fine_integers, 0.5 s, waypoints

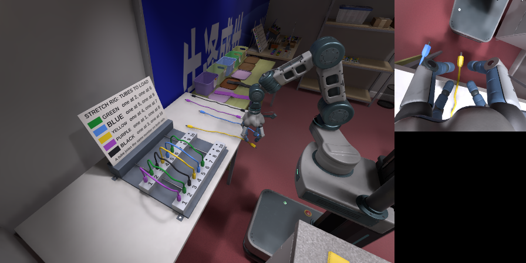R 423 -64 839, -12 0 -99, 43 90 -5, 47, tips 0 -30 158, 35 0 158, 0 36 158, -35 0 158. Base. Camera 326 731 1515, 37 -66 -66, -87 -49 1
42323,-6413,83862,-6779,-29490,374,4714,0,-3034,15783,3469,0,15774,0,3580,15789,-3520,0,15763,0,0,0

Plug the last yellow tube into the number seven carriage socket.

42856,-6414,83926,-8712,-28261,907,2217,0,-2270,15584,2191,0,15522,0,2194,15541,-2255,0,15515,12,0,0
